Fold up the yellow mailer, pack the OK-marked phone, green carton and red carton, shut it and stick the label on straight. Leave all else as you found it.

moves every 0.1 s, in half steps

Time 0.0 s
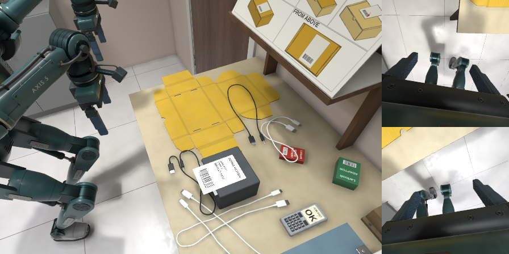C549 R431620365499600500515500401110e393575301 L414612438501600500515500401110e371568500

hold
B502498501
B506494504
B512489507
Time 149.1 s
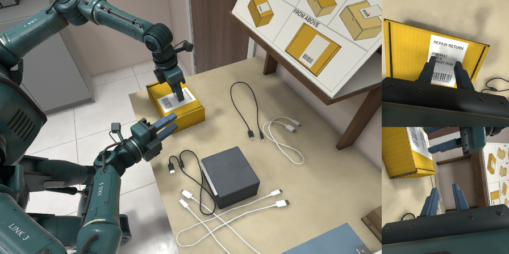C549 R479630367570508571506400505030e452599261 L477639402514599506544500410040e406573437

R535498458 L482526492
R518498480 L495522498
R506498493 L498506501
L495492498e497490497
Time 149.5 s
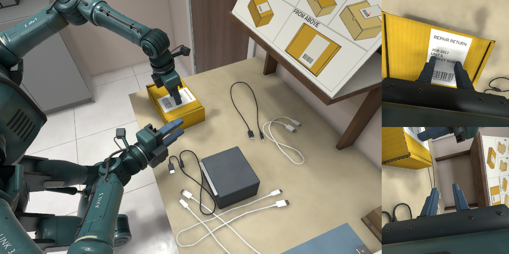C549 R483630363570508571506400505030e447598254 L476641402513599506544500410040e406573438

L489480494e493480498
L468482483
L449496475
L460514481
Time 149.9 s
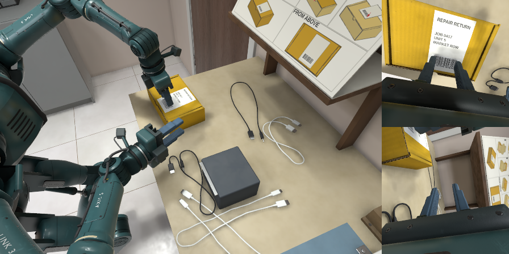C549 R483630363570508571506400505030e447598254 L468639398514599506544499410040e403569440

L484526491
L497520499
L500504500
L498488501
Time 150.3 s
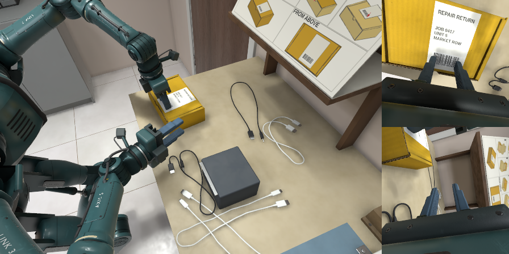C549 R483630363570508571506400505030e447598254 L467642398513599506544500410040e403570441

L493468505
R500500500 L481446518e474468516
L467434532e460458529
L458432546
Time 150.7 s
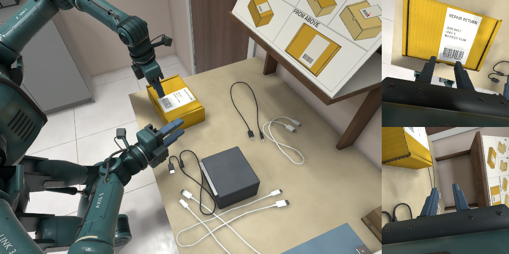C549 R483630363570508571506400505030e447599254 L462630403514599506544499410040e398564444

L453438550
L460454541
L470468529
L484486515
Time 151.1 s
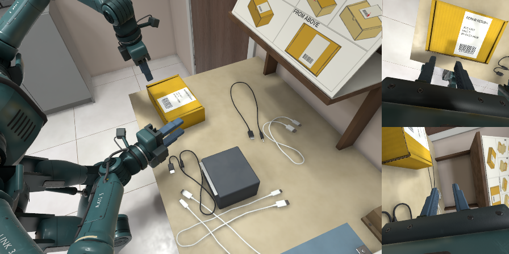C549 R483630363570508571506400505030e447599254 L455621411514599506544499410040e388559453

hold
L500500500
hold
hold
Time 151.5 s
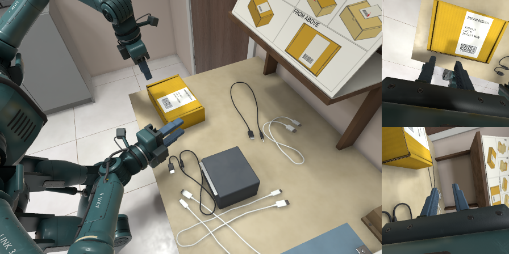C549 R483630363570508571506400505030e447599254 L455621411513599506544500410040e387559453

hold
hold
hold
hold
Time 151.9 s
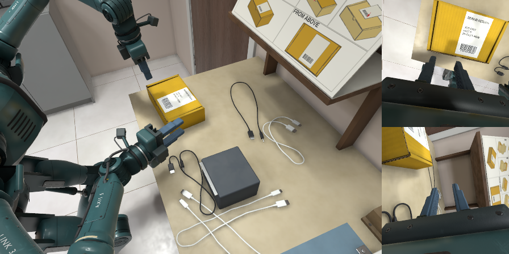C549 R483630363570508571506400505030e447599254 L455621411513599506544500410040e387559453

done
